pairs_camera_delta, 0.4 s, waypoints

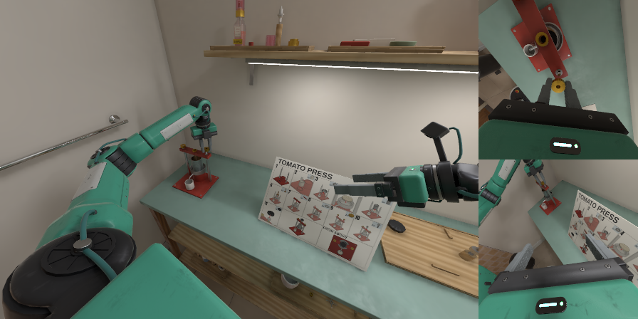R 269 58 385, -59 14 79, 78 -13 61, 110. L -161 -52 786, 0 81 59, 88 -28 39, 26. Base. Camera 657, 0 -81 -58

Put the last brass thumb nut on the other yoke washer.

R: position x=+1 y=+0 z=+0 rotation rx=+0.1 ry=+0.0 rz=+0.0 | L: position x=+0 y=+2 z=+1 rotation rx=+0.2 ry=+0.1 rz=+0.0 grip=-9 | base forward=+0 left=+0 turn_left=+0.0
